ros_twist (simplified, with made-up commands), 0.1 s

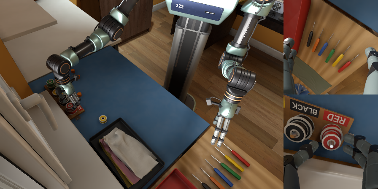R 599 -439 71, 8 -1 -100, 10 99 0, 46, tips 0 -32 146, 12 31 146, -12 31 147. L 534 235 165, 40 0 -92, -92 0 -40, 126, tips 0 75 145, 12 -74 147, -12 -74 147. Base. Camera 1006 56 837, -61 -19 -77, -36 93 5

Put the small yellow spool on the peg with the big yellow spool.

right_twist: {linear: {x: -0.005, y: 0.036, z: 0.068}, angular: {x: 0.00, y: 0.00, z: 0.00}}
right_gripper: {position: 0.047}
right_thumb: {thumb_x: 0.000, thumb_y: 0.000, thumb_z: 0.000}
right_index: {index_x: 0.000, index_y: 0.000, index_z: 0.000}
right_middle: {middle_x: 0.000, middle_y: 0.000, middle_z: 0.000}
left_twist: {linear: {x: 0.000, y: 0.000, z: 0.000}, angular: {x: 0.00, y: 0.00, z: 0.00}}
left_gripper: {position: 0.126}
left_thumb: {thumb_x: 0.000, thumb_y: 0.000, thumb_z: 0.000}
left_index: {index_x: 0.000, index_y: 0.000, index_z: 0.000}
left_middle: {middle_x: 0.000, middle_y: 0.000, middle_z: 0.000}
cmd_vel: {linear: {x: 0.000, y: 0.000}, angular: {z: 0.00}}
